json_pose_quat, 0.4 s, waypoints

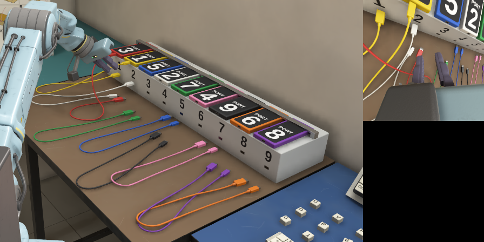R 805 -108 105, 28 -64 -71, -43 -75 51, 22. Base. Camera -579 -297 679, 88 -3 -47, 0 -100 6
{"arm": {"position": [0.805, -0.108, 0.105], "rotation": [0.315, 0.911, -0.163, 0.208], "gripper": 0.022}, "base": [0.000, 0.000, 0.000]}

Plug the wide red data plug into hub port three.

{"arm": {"position": [0.795, -0.102, 0.084], "rotation": [0.183, 0.866, -0.415, 0.209]}, "base": [0.000, 0.000, -0.001]}
